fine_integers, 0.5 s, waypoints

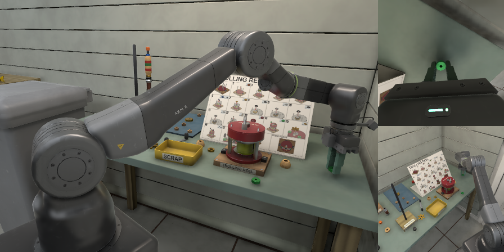R 735 -306 32, 0 0 -100, -69 -73 0, 23. Base. Camera -113 -454 417, 70 63 -33, 67 -74 2
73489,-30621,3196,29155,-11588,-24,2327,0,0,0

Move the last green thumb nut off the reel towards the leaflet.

73489,-30621,1396,29176,-11576,-35,3827,1,0,0
